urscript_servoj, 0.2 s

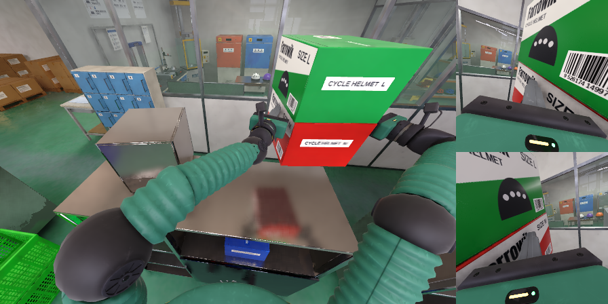R joints 28 36 -32 64 -72 -86 85, 643 -448 1686, 88 48 -1, 48 -88 0, 0. L joints -19 18 23 87 42 -20 -47, 645 -187 1689, 89 -46 -1, -46 -89 -1, 0. Torso joints 951. Base. Head 0 41. Camera 121 -7 1946, 75 0 -66, 0 -100 0
servoj([0.4971, 0.6216, -0.5646, 1.1164, -1.2551, -1.5017, 1.4846]) # right
rq_move(255) # right
servoj([-0.3309, 0.3165, 0.3960, 1.5253, 0.7251, -0.3561, -0.8224]) # left
rq_move(255) # left
set_torso([0.951])
set_base([0.000, 0.000, 0.0000])
set_head([0.0015, 0.7195])

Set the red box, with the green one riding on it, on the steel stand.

servoj([0.4074, 0.5519, -0.5542, 1.1041, -1.2797, -1.4512, 1.5499]) # right
rq_move(254) # right
servoj([-0.2433, 0.2536, 0.4087, 1.4994, 0.6653, -0.2381, -0.7627]) # left
set_base([0.000, 0.000, 0.0001])
